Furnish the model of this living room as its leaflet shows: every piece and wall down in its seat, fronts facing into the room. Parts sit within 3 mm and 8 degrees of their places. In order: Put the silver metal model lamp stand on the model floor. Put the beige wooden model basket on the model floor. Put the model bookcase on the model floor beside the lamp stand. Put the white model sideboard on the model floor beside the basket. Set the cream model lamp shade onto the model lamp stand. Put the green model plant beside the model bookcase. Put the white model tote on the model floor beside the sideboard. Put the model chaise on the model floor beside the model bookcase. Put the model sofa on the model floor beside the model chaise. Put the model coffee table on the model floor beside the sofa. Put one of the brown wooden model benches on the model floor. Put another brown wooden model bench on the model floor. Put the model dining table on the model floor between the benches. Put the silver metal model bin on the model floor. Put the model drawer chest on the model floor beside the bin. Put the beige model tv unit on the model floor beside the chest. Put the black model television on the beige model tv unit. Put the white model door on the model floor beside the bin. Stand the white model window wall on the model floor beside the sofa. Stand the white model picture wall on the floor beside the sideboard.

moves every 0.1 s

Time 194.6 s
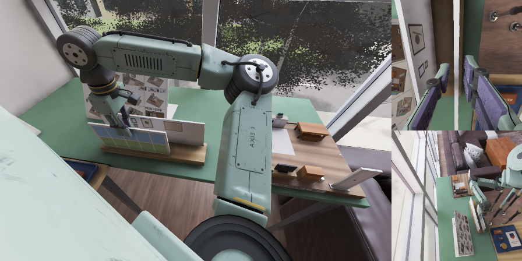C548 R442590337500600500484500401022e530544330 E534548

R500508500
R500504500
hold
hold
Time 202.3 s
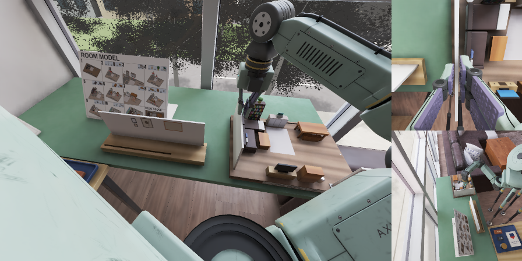C548 R540580350500600501599500483008e589544278 E534548

R494497500500503500500
R487494500500507500514
R475494500500514500500e490484508
R465496499500519500500e486480511
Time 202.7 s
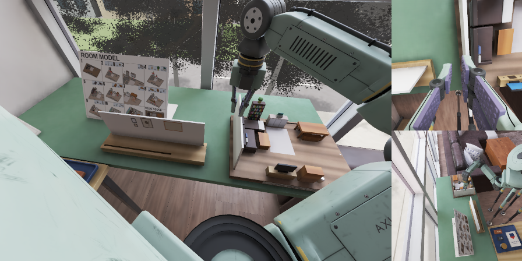C548 R533579350500600501595500470018e587541280 E534548

R454498499500525500500e482480517
R447500500500529500500e481489527
R444500500500531501500e480497534
R443499500500531501500e477500537
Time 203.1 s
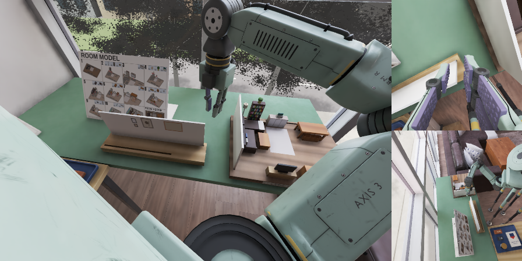C548 R512578350500600500576500434022e579536290 E534548

R444499499500531501500e474501537
R442499499500532501500e470502538
R442499500500532501500e467501537
R443499500500532501500e463502537
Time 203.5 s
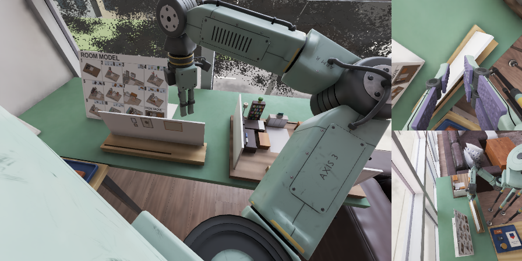C548 R488577350500600500540500408022e567536305 E534548

R446499499500531500500e463499531
R449499499500529500500e463502529
R455499500501525501500e467499522
R460500500501522501500e470501519
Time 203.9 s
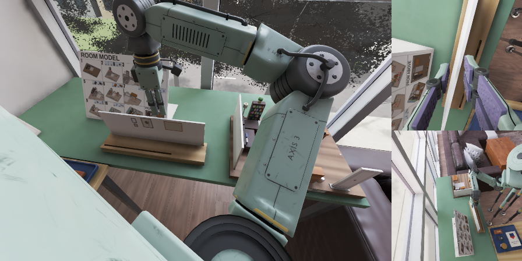C548 R468577350501600500502500400022e551536317 E534548

R469501500500518501500e476505516
R476504500500514501500e481506513
R486508500500509501500
R494509500
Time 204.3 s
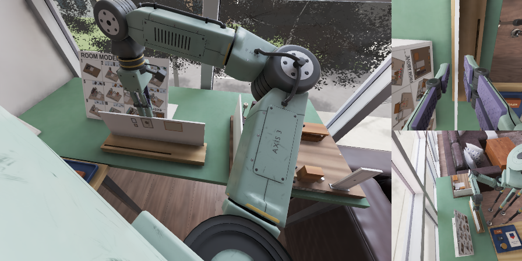C548 R459580350500600500484500401022e543537323 E534548

R499507500
R500503500
hold
hold
R500505500
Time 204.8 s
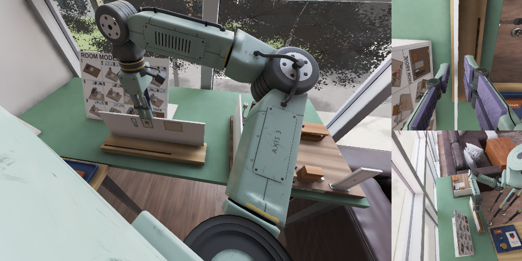C548 R459581350500600500484500401022e543538323 E534548

R500510501
R500516501
R500518500
R500518500
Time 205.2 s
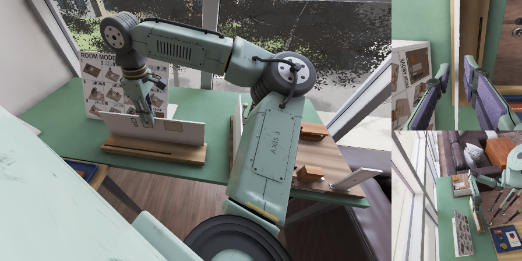C548 R459586350500600500484500401022e544541324 E534548

R500516500e502505501
R500512500
R500508500
R500504500
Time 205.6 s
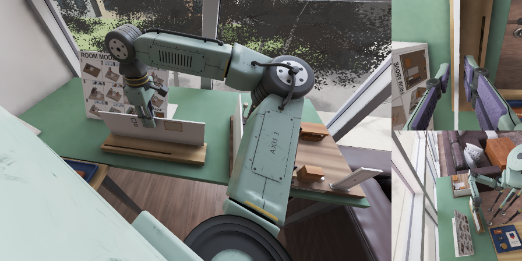C548 R459592350500600500484500401022e545543324 E534548

hold
hold
R500500500500500500478
hold
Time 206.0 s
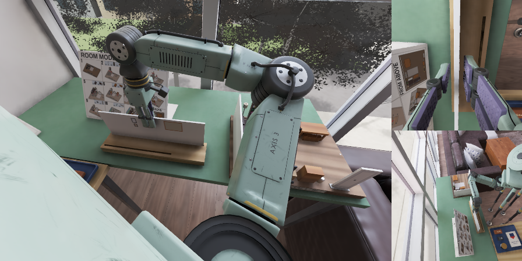C548 R459592350500600500484500401019e545543324 E534548

hold
hold
hold
hold
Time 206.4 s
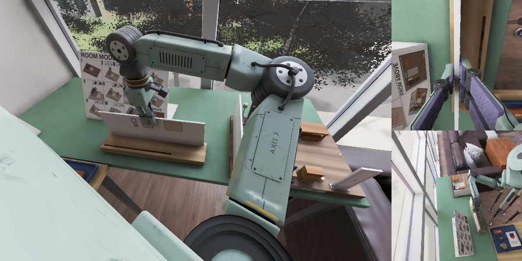C548 R459592350500600500484500401006e545543324 E534548

hold
hold
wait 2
R500491500
R500480500
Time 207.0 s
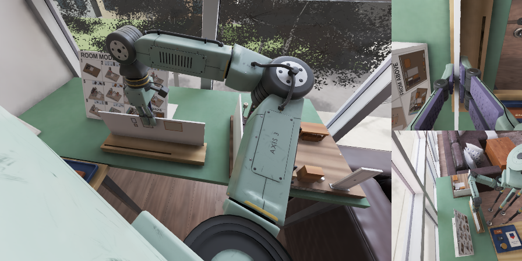C548 R459591350500600500484500401006e545543324 E534548

R500466499e495484495
R500456498e493479493
R500446494e492475490
R500439489e491473488
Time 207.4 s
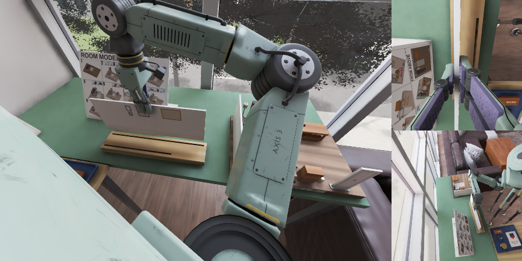C548 R459574349500600500484500401006e542535322 E534548

R502439478
R504445467e497485492
R511459455501501501500e508492491
R519475448e521496487
